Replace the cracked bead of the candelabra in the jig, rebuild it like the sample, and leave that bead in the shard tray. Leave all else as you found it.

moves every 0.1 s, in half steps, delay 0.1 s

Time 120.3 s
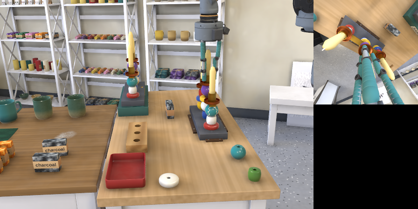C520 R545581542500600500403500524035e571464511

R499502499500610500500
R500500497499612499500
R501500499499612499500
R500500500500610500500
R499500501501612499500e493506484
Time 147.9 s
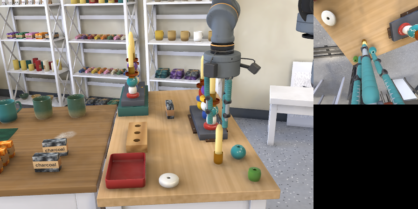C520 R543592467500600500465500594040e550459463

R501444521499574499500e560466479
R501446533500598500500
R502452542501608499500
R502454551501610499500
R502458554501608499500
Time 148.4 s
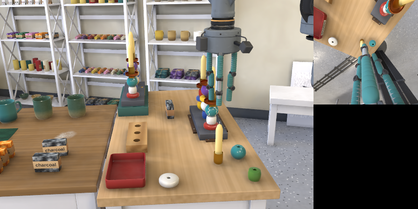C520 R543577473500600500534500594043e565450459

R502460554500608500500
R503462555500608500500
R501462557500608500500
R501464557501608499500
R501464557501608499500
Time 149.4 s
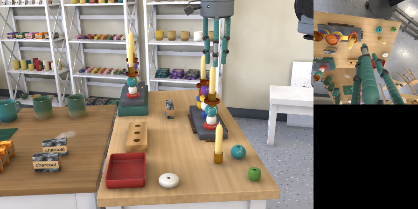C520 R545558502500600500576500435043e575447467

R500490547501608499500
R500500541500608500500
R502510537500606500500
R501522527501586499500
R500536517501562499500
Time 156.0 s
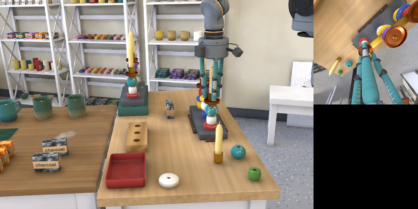C520 R545592518500600500502500600036e563465496

R500500500499612499500
R500500500500612497500
R500500500501612499500
R499500499503612500500
R499500499500612500500
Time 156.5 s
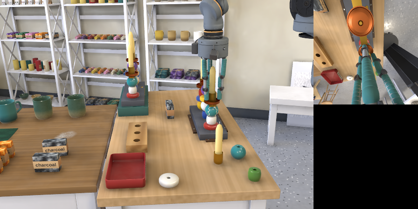C520 R545592518500600500582500557036e563466493

R500500500500612500500
R501500501500612500500
R500500500500612500500
R500500500501612499500e502508484
R500500500501610499500
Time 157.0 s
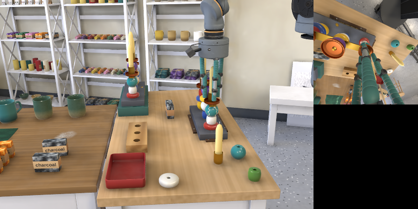C520 R545592518500600500591500458036e563468491

R499500499501612499500
R500500500500612500500
R501500501500612500500
R500500500500608500486
R500500500500586500500
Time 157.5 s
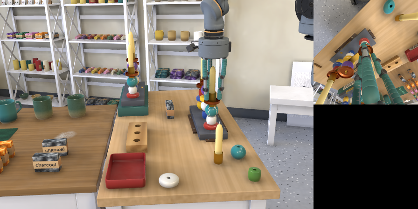C520 R545592518500600500500500400036e564470488

R499500499500550500500
R500500500501482499500
R500500500500422500500
R500498500500394500500
R500498500500390500494
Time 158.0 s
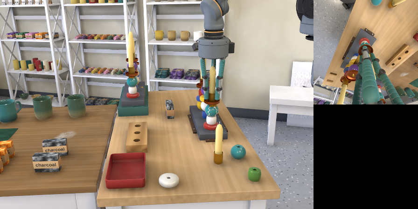C520 R545592518500600500486500401027e564470488

R500498500500390500500
R500498500500390500500e498498504
R500498500500390500500
R500498500500388500500
R500498500499388501500
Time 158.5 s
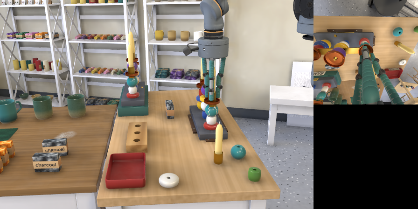C520 R545592518500600500577500436026e564468490

R500498500499390501500
R500498500500390500500
R500498500500390500500
R500498500500388500500
R500498500500390500500
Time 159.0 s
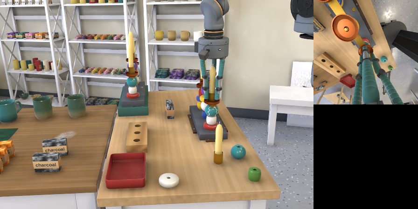C520 R545592518500600500594500533026e563467493

R500496500500390500500
R500496500499390499500
R500496500499390499500
R500496500500390500500
R500496500499388501500
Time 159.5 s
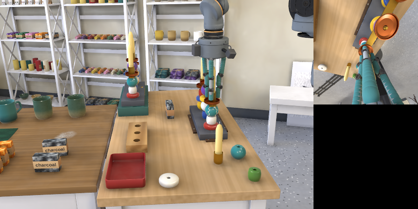C520 R545592518500600500521500598026e563465496

R500496500500388500500
R500496500500390500500
R500496500500390500500
R500496500500390500500
R500496500500388500500
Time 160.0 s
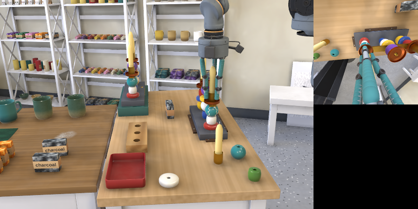C520 R545592518500600500427500569026e563464498

R500496500500390500500e500498500
R500496500500398500500
R500496500500436500500
R500496500500476500500
hold
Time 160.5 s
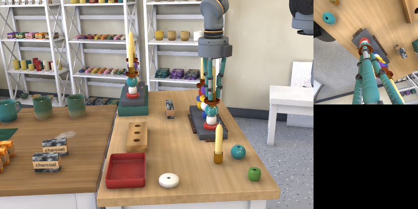C520 R545591518500600500401500487026e563463500

hold
R500496500500518500510
R500496500500540500500
R500498500500568500500
R501502499500592500500
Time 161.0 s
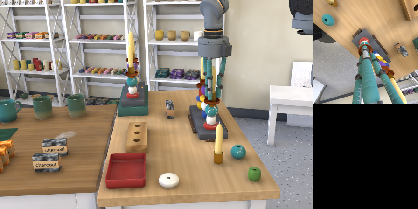C520 R545591518500600500400500494029e563463499

R500502500500602500500
R500500500500604500500
R501500499500604500500
R501500499499604499500
R500500500500604497500
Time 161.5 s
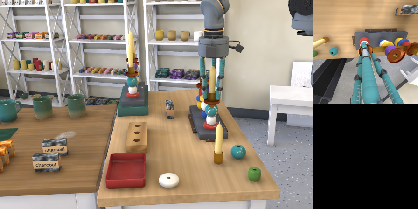C520 R545591518499600500438500578036e563464498

R500500500501604499500
R499500499500602500500
R500500500500602500500e502508484
R500500500500604500500
R499500499501604499500
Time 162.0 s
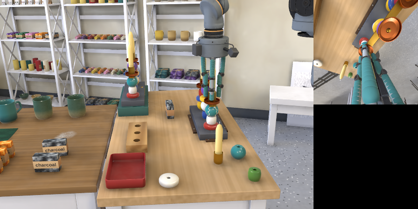C520 R545591518500600500519500598036e563465495

R500500500501604499500
R501502501500604500500
R500500500500604500500
R500500500500604500500
R500500500501604499500
